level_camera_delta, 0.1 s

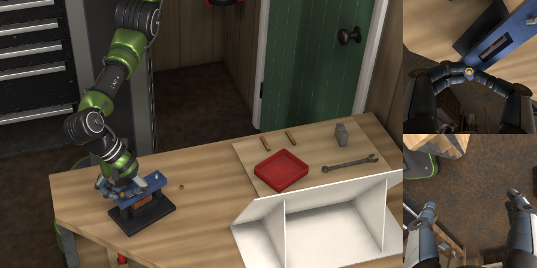R -562 1101 1055, 0 100 0, -8 0 -100, 126, tips 0 -75 146, 12 74 147, -12 74 147. L -193 1186 1070, -1 100 1, 99 1 -16, 12, tips 0 15 127, 12 -14 130, -12 -15 131. Base. Camera 1285, 0 67 74, 100 0 0

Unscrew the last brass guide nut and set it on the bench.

R500500500 L501499500499572499505t500502503i500497500m500499500 B500500500
